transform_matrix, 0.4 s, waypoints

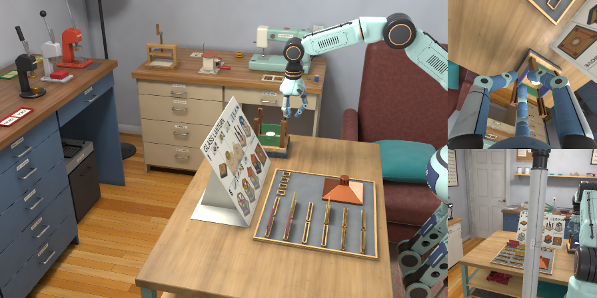R 615 -29 1045, -3 -3 -100, 100 -1 -3, 21, tips 0 -18 147, 16 9 147, -16 9 147. Base. Camera 560 1626 1780, 17 -86 -48, -98 -19 0
matrix: 0.011 1.000 -0.028 0.615 1.000 -0.011 -0.027 -0.029 -0.028 -0.028 -0.999 1.045; gripper: 0.021; thumb: 0.000 -0.018 0.147; index: 0.016 0.009 0.147; middle: -0.016 0.009 0.147
base: 0.000 0.000 0.000

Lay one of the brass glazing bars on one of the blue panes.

matrix: 0.029 0.999 -0.022 0.528 1.000 -0.029 -0.010 0.105 -0.010 -0.022 -1.000 1.011; gripper: 0.020; middle: -0.016 0.010 0.147
